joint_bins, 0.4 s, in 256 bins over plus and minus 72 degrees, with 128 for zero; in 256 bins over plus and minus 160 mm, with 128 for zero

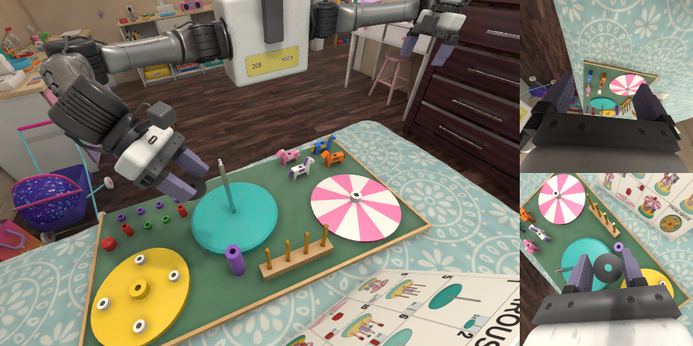R joints 108 62 -107 83 127 -59 133, 614 -378 274, 36 56 -75, 84 -54 1, 47. L joints 87 70 -66 118 108 -98 -36, 419 321 290, 1 -24 -97, 100 4 0, 94. Torso joints 169. Base. Camera 926 -345 542, -70 20 -68, 36 93 -9

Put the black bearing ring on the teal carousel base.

133 145 129 160 118 130 142 92 128 128 128 128 128 128 128 255 128 128 128 128
